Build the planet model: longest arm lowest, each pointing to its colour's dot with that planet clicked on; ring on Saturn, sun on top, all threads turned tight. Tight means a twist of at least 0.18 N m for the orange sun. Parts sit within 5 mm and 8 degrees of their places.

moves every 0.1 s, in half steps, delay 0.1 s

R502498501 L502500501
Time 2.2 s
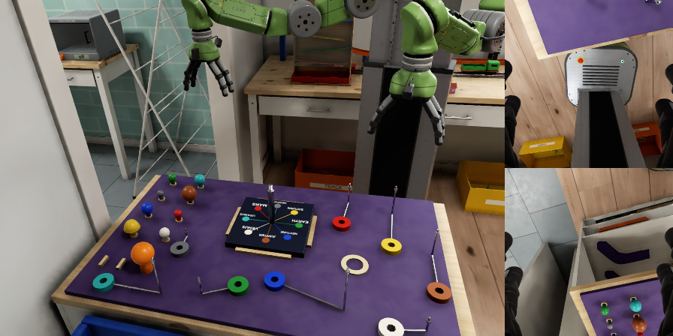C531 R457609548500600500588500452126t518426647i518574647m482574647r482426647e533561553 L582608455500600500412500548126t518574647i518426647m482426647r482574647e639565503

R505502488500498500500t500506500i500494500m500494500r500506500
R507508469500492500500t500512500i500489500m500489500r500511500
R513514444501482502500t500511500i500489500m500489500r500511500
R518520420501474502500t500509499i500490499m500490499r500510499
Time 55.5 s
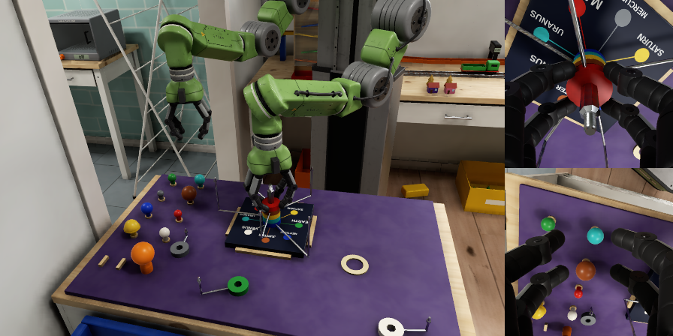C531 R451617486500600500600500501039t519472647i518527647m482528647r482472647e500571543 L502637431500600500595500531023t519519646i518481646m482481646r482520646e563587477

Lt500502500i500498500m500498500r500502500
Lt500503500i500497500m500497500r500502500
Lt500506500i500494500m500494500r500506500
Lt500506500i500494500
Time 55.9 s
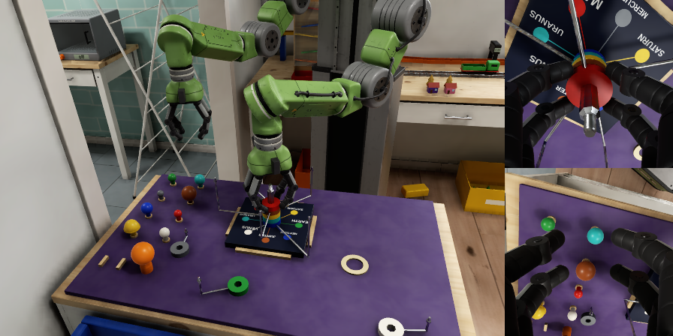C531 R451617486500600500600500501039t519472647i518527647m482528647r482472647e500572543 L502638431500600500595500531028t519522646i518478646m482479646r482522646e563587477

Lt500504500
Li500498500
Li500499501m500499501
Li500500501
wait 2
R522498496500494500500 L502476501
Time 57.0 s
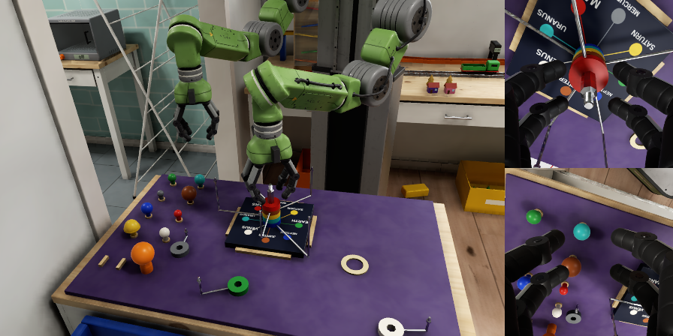C531 R458617484500600500600500510039t519472647i518527647m482528647r482472647e503572544 L502629431500600500595500531039t519528646i518473647m482473647r482527646e562585476

R538500489500490500500 L500444500
R519500494499496498500 L500458500
L501472502
L502486501
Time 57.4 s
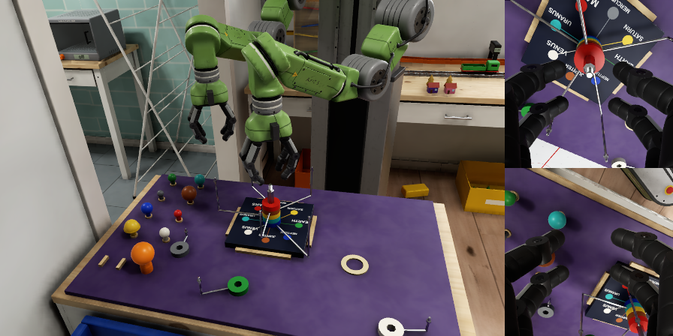C531 R467617481500600500598500519039t519472647i518527647m482528647r482472647e505572545 L502617431500600500595500531039t519528646i518473647m482473647r482527646e560581475

hold
L502498501
hold
B500500499
B500500493
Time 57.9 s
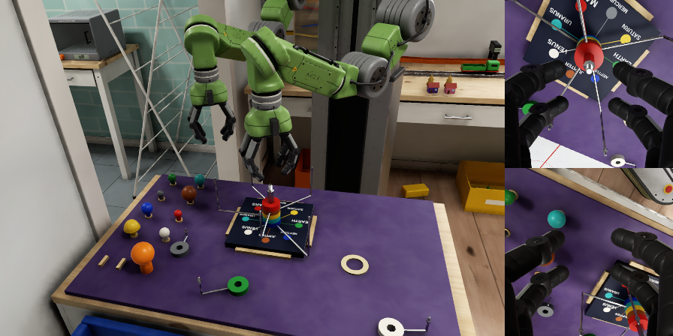C531 R467617481500600500598500519039t519472647i518527647m482528647r482472647e505572545 L502615431500600500595500531039t519528646i518473647m482473647r482527646e560580474

B500500480
B499500465
B499501453
B499501443
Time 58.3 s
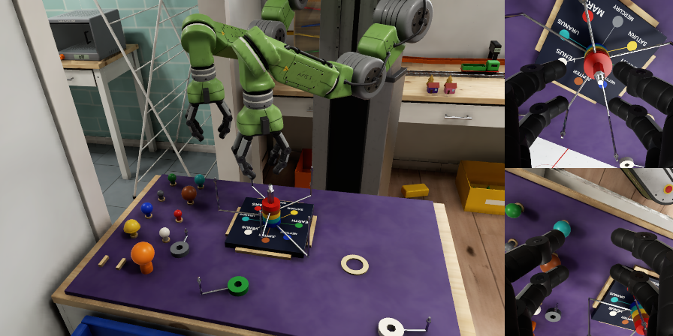C531 R463617486500600500599500513039t519472647i518527647m482528647r482472647e505572549 L496615435500600500597500525039t519528646i518473647m482473647r482527646e556580475

B499501434
B499501429
B499501427
B499501428
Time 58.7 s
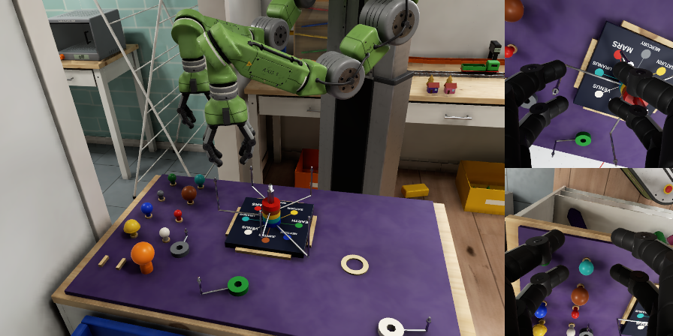C531 R455617507500600500600500494039t519472647i518527647m482528647r482472647e508572560 L477615450500600500600500506039t519528646i518473647m482473647r482527646e544580477

B499501432
B499501439
B499500449
B499500460
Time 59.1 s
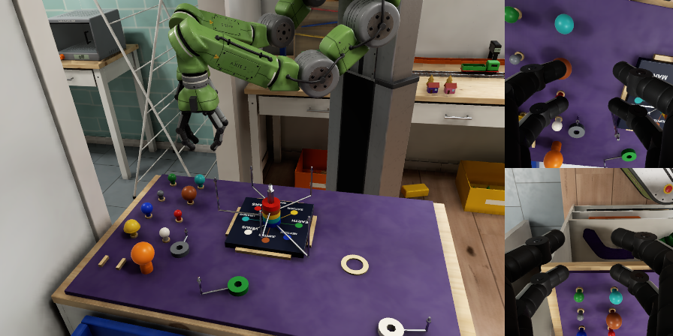C531 R451617529500600500597500474039t519472647i518527647m482528647r482472647e514572570 L460615469500600500599500486039t519528646i518473647m482473647r482527646e531580482

B500500474
B500500488
hold
hold
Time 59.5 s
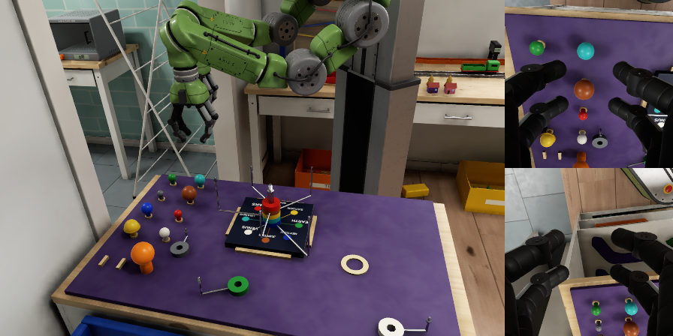C531 R450617539500600500594500466039t519472647i518527647m482528647r482472647e516572575 L455615479500600500597500477039t519528646i518473647m482473647r482527646e526580486

hold
hold
hold
L507488483500506500500
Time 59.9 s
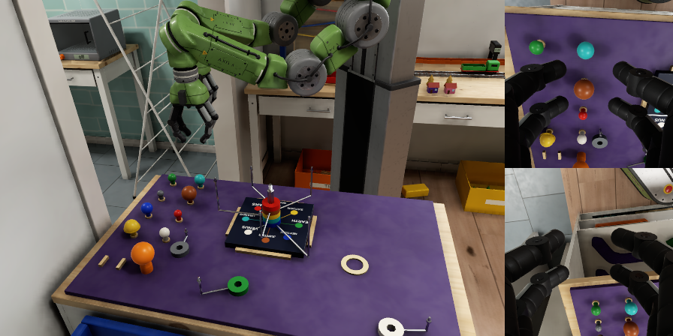C531 R450617539500600500594500466039t519472647i518527647m482528647r482472647e516572575 L455615478500600500597500477039t519528646i518473647m482473647r482527646e527580486

L515480460500512500500
L524486428500524500500
L532498403500534500500
L536508389500542500500
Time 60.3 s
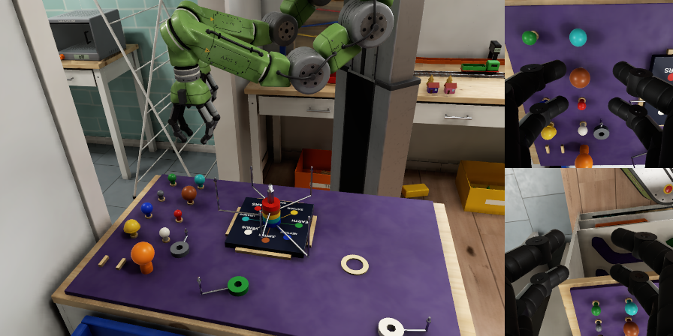C531 R450617539500600500594500466039t519472647i518527647m482528647r482472647e516572575 L457613470500600500595500468039t519528646i518473647m482473647r482527646e528578483

L535514387500548500500
L536516389500554500500
L536516389498556501500
L536516389498558501500
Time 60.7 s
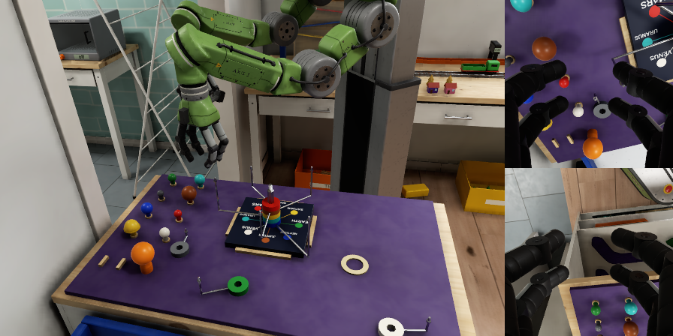C531 R450617539500600500594500466039t519472647i518527647m482528647r482472647e516572575 L465616445500600501577501437039t519528646i518473647m482473647r482527646e532577474

L536516391498560501500
L536516389498560501500
L536518389498560501500
L534518390498558501500
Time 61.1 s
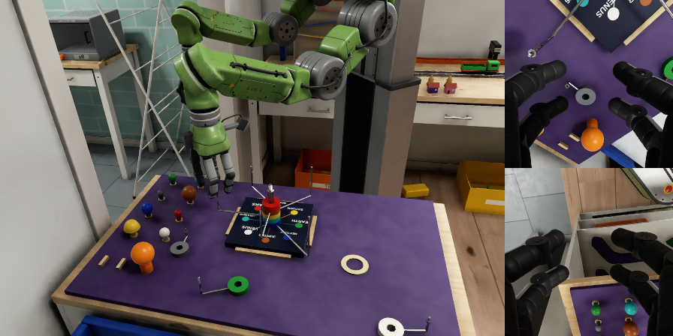C531 R450617539500600500594500466039t519472647i518527647m482528647r482472647e516572575 L472620421500600501542501409039t519528646i518473647m482473647r482527646e533576465

L534522392498554501500
L532532397498550501500
L530548405498544501500
L522562429496534501500
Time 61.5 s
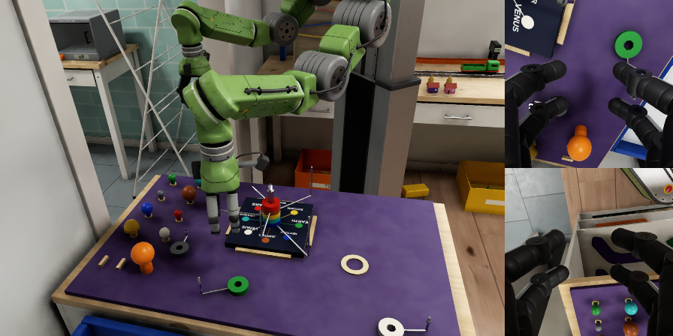C531 R450617539500600500594500466039t519472647i518527647m482528647r482472647e516572575 L480625397500600502503502400039t519528646i518473647m482473647r482527646e532572453

L514566456496526501500
L506554479
L502538493498504501500
L499518502
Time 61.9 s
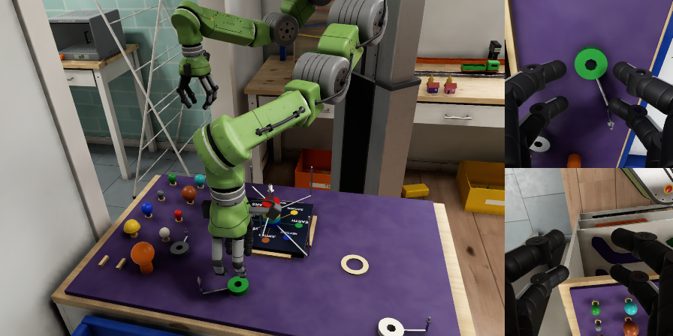C531 R450617539500600500594500466039t519472647i518527647m482528647r482472647e516572575 L483639385500600501483501401039t519528646i518473647m482473647r482527646e531570445

L499504504
Le501474502
L501498504498500501500
hold
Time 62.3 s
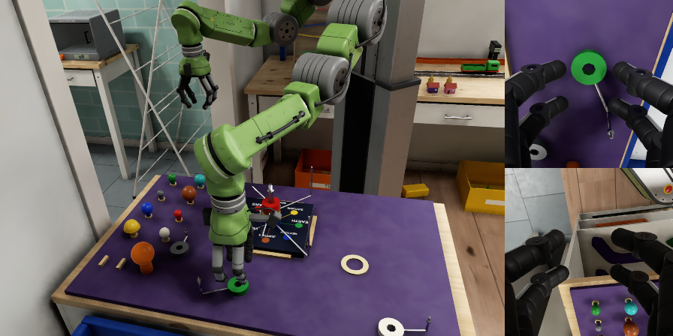C531 R450617539500600500594500466039t519472647i518527647m482528647r482472647e516572575 L483641385500600501483501402039t519528646i518473647m482473647r482527646e531570445

hold
hold
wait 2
L499496504
hold
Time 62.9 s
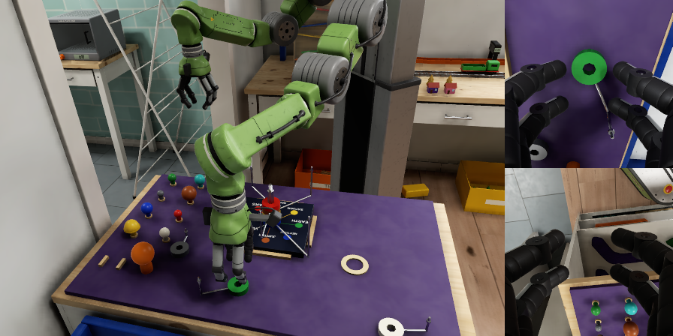C531 R450617539500600500594500466039t519472647i518527647m482528647r482472647e516572575 L483641385500600500483500402039t519528646i518473647m482473647r482527646e531570446

hold
hold
L502526501
L504550501
L502550501
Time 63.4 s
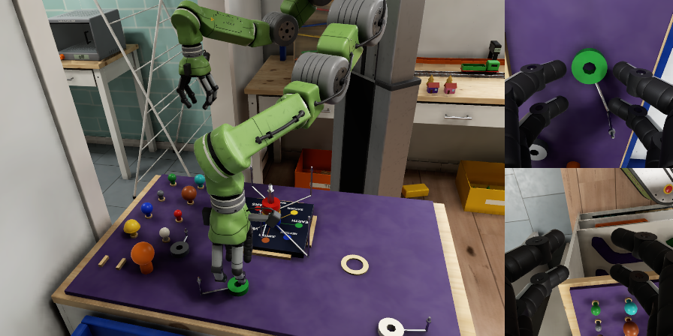C531 R450617539500600500594500466039t519472647i518527647m482528647r482472647e516572575 L483643386500600500483500402039t519528646i518473647m482473647r482527646e531570445

L500538500t500498501i500503500m500503500r500498501
L501524502t500492501i500509500m500509500r500492501
L503512503t500491500i500508500m500508500r500492500
Lt500495498i500507498m500507498r500493498
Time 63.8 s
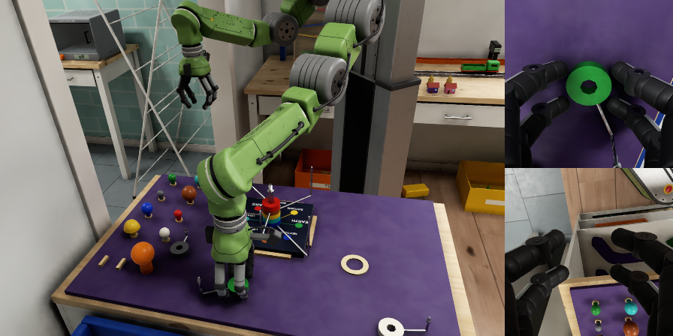C531 R450617539500600500594500466039t519472647i518527647m482528647r482472647e516572575 L483653385500600500483500402033t519525647i518476647m482476647r482525647e530570444

Lt500493497i500512496m500512496r500488496
hold
Li500510497m500509497r500490497
hold
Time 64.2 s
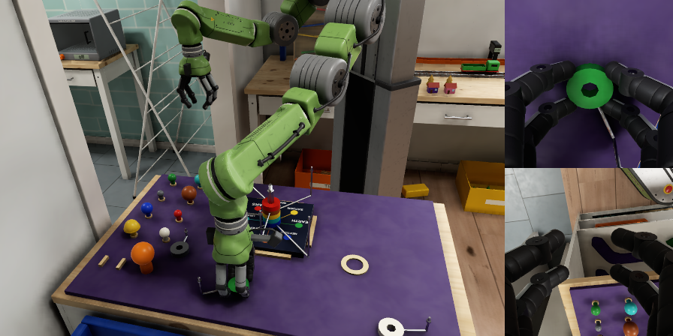C531 R450617539500600500594500466039t519472647i518527647m482528647r482472647e516572575 L483653386500600500483500402023t519520646i518481646m482482646r482520646e530571444

L501498502
L501496502
L501484502
L501468502500496500500
L501442502500474500500
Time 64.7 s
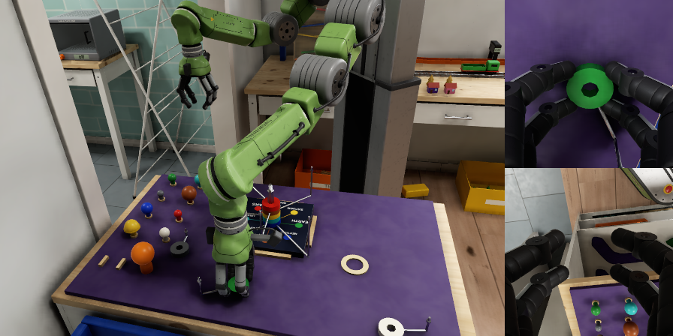C531 R450617539500600500594500466039t519472647i518527647m482528647r482472647e516572575 L483652385500600500483500402023t519520646i518481646m482482646r482520646e530571444

L503420503500448500500
L505414511500430500500
L507420517500420500500
L509430524502416499500
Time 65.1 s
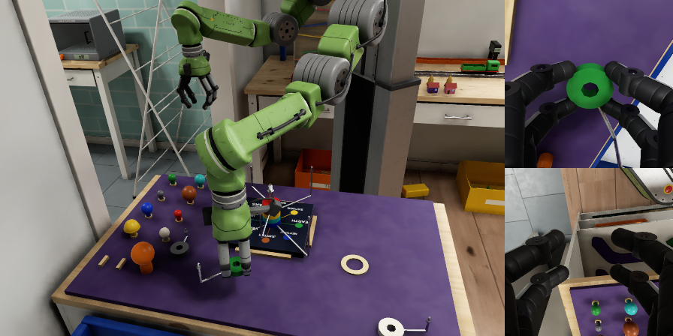C531 R450617539500600500594500466039t519472647i518527647m482528647r482472647e516572575 L483638386500600500516500401023t519520646i518481646m482482646r482520646e532571447

L514440531502418499500
L516448539502418499500
L519456544502416499500
L521466548501416498500
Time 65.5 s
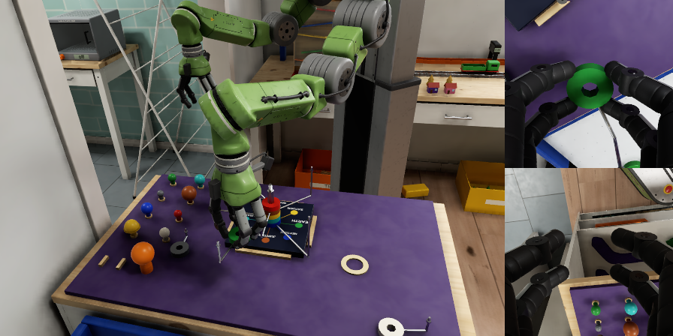C531 R450617539500600500594500466039t519472647i518527647m482528647r482472647e516572575 L486624392499600500570500429023t519520646i518481646m482482646r482520646e535573452

L522472552501418498500
L523480556502418499500
L524484560500416500500
Re498502499 L525488562500416500500e527510542
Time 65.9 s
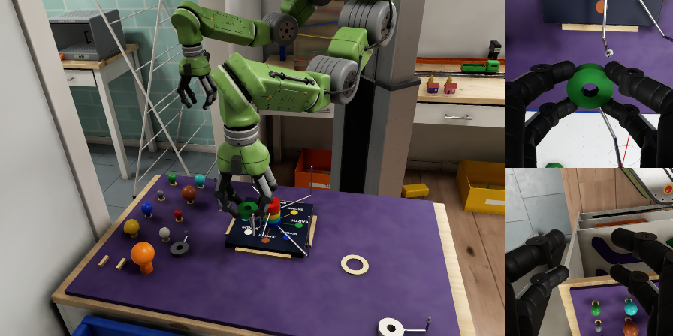C531 R450617539500600500594500466039t519472647i518527647m482528647r482472647e516572575 L490618403500600500598500483023t519520646i518481646m482482646r482520646e539577459

L527490563502418499500
L528492567502418499500
L529494571502418499500
L530496572502428499500
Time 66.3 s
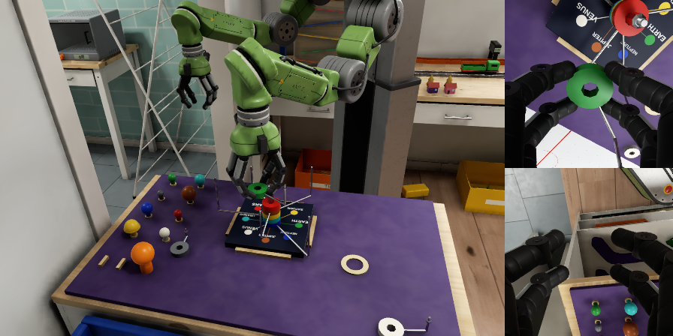C531 R450617539500600500594500466039t519472647i518527647m482528647r482472647e516572575 L496616417499600499590501543023t519520646i518481646m482482646r482520646e546580469

L529502569502442499500
L521512550502462499500
L515518529502482499500
L506514515501494498500
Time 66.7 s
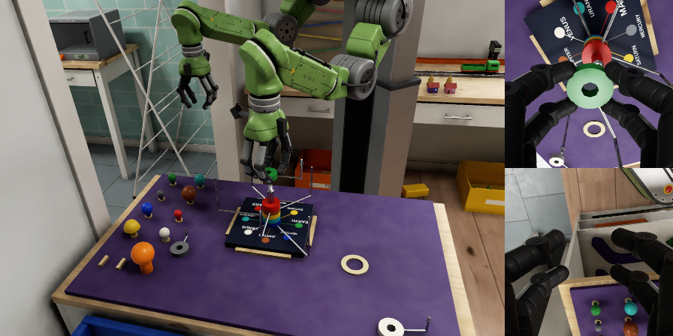C531 R450617539500600500594500466039t519472647i518527647m482528647r482472647e516572575 L501616430499600499563501577023t519520646i518481646m482482646r482520646e554582479

hold
L502500501
hold
L502500501
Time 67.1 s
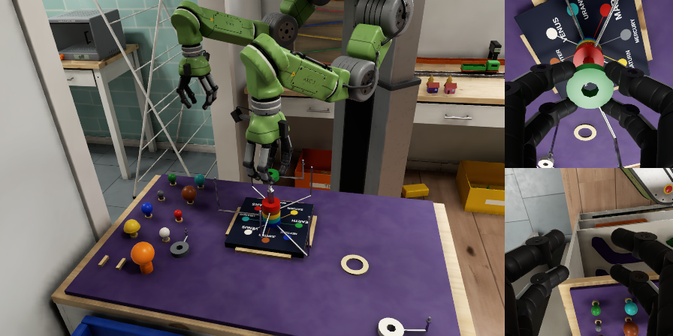C531 R450617539500600500594500466039t519472647i518527647m482528647r482472647e516572574 L502618432501600500561500579023t519520646i518481646m482482646r482520646e555583480

L502514499
L501530498e505514503
L502536499e508510506
L501534502e509506508
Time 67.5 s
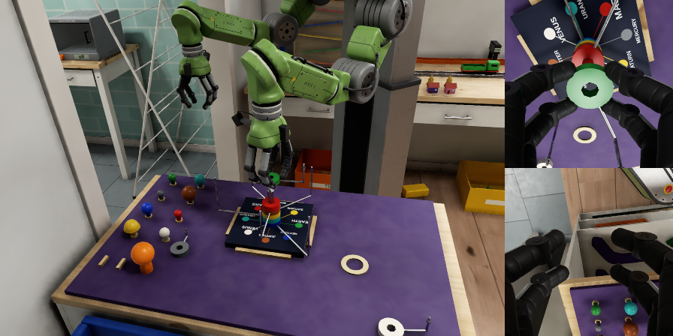C531 R450617539500600500594500466039t519472647i518527647m482528647r482472647e516572575 L502622431501600500561500579023t519520646i518481646m482482646r482520646e555585480

L501530502
L501530502
L502530501
L502530501
